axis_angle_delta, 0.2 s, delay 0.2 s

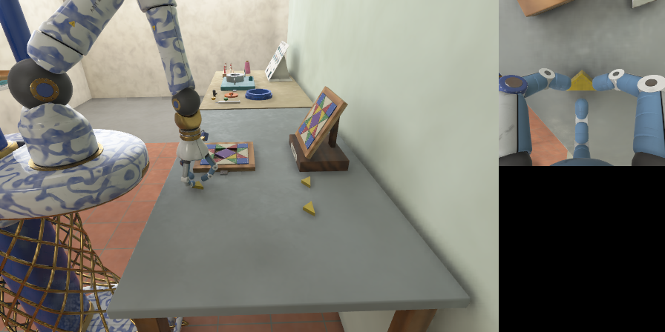R 344 109 19, 0 0 -100, 69 -72 0, 30, tips 0 -23 133, 20 12 133, -20 11 133. Base. Camera 505 -609 470, 1 87 -49, 100 -1 -1

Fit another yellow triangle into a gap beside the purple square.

position: -0.1 0.0 -1.5; rotation: 0.31 -0.92 0.26 0.5; gripper: 3.1; thumb: 0.0 0.0 0.0; index: 0.0 0.0 0.0; middle: 0.0 0.0 0.0
base: 0.0 0.0 0.0
